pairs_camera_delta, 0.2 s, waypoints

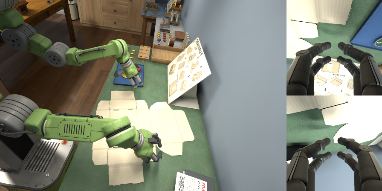R 48 216 614, 46 46 76, -1 -85 53, 14, tips 18 -15 146, 18 15 147, -18 15 146, -18 -15 146. L -28 -71 905, 37 60 71, -22 -68 70, 14, tips 18 15 147, 18 -14 146, -18 -15 146, -18 14 146. Base. Camera 1495, 12 -70 -70

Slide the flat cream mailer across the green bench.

R: position x=-13 y=+38 z=-21 rotation rx=-12.5 ry=-7.4 rz=-2.6 thumb thumb_x=+0 thumb_y=+0 thumb_z=-1 index index_x=+0 index_y=+0 index_z=-1 middle middle_x=+0 middle_y=+0 middle_z=+0 ring ring_x=+0 ring_y=+0 ring_z=+0 | L: position x=+9 y=+9 z=-5 rotation rx=+1.6 ry=+4.8 rz=+3.3 grip=-1 thumb thumb_x=+0 thumb_y=+0 thumb_z=+0 index index_x=+0 index_y=+0 index_z=+0 middle middle_x=+0 middle_y=+0 middle_z=+0 ring ring_x=+0 ring_y=+0 ring_z=+0 | base forward=+0 left=+0 turn_left=+0.0
